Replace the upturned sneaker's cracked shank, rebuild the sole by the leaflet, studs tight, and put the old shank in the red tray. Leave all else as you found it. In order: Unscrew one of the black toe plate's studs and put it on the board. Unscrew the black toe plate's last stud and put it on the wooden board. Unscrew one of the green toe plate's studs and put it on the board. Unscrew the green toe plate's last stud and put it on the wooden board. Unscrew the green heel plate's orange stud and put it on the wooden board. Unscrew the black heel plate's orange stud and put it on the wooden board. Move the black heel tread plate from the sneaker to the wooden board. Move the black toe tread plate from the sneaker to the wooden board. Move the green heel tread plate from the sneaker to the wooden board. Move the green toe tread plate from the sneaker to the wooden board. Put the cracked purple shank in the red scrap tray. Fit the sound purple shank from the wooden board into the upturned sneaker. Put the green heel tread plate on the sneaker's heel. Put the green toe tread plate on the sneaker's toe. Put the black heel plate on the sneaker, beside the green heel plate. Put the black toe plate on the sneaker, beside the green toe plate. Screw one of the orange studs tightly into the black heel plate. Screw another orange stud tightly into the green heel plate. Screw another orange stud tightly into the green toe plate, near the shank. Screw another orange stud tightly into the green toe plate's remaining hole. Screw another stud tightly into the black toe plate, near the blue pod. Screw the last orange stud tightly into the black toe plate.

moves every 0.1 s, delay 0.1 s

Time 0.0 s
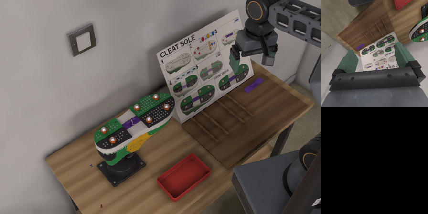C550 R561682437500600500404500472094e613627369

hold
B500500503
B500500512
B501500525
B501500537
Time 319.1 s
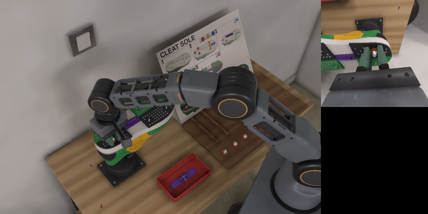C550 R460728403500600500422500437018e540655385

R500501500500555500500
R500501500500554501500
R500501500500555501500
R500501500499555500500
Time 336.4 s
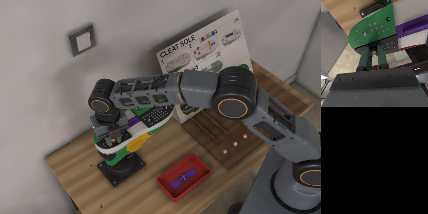C550 R460729403500600500588500547018e540655385

R500500500500504500500
R500500500500525500500
R500500500500546500500
R500500500500555500500
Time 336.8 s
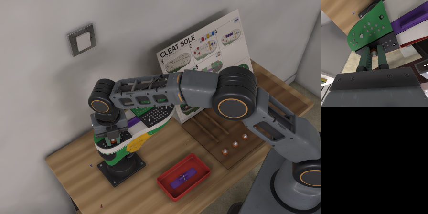C550 R460729403500600500598500522018e540655385

R500500500500556500500
R500500500500556500500
R500500500500557500500
R500500500500557500500
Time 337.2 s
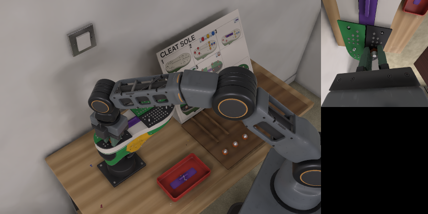C550 R460729403500600500580500440018e540655385

R500500500499557500500
R500500500499556500500
R500500500500557500500
R500500500500557500500
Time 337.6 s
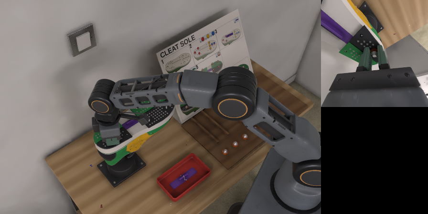C550 R460729403500600500506500400018e540655385

R500500500500557501500
R500500500500556501500
R500500500500556500500
R500500500499557500500
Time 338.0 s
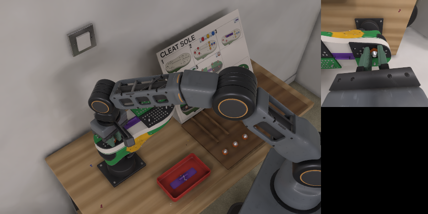C550 R460729403500600500427500432018e540655385

R500500500499557500500
R500500500499557500500
R500500500500557500500
R500500500500556500500
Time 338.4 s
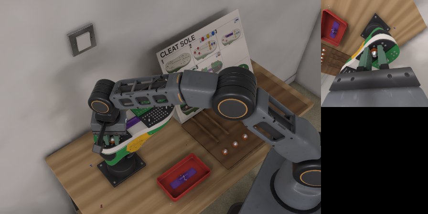C550 R460729403500600500401500512018e540655385

R500500500500557501500
R500500500500557501500
R500500500500556500500
R500500500500557500500
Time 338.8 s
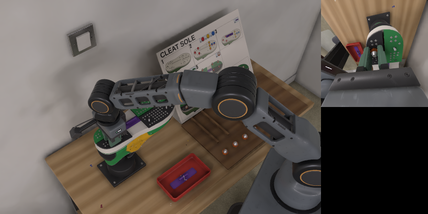C550 R460729403500600500446500584018e540655385

R500500500500553501510
R500500500500532501509
R500500500500510500500
hold
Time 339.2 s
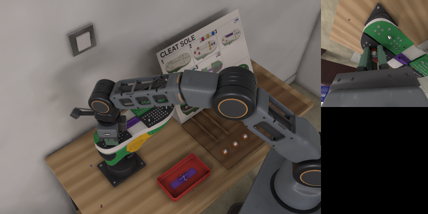C550 R460729403500600500504500600018e540655385

R500500500500500500500
hold
R500500500500496500500
R500500500500477500500
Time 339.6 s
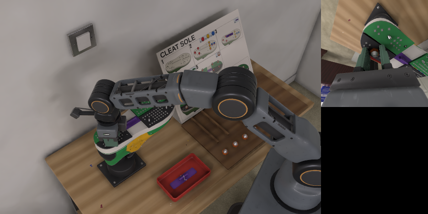C550 R460729403500600500503500600027e540655385

R500500500500456500500
R500499501500447500500
R500499501500446500500
R500500500500446500500
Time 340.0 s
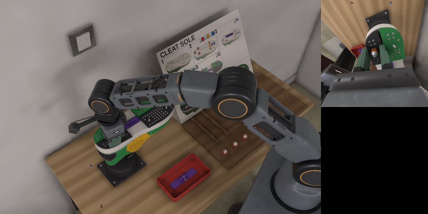C550 R460729403500600500442500581027e540655385

R500500500500445500500
R500500500500445500500
R500500500500446500500
R500500500500446500500
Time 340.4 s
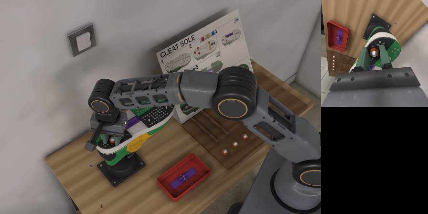C550 R460729403500600500401500511027e540655385

R500500500500446500500
R500500500500446500500
R500500500501446500500
R500500500501446500500
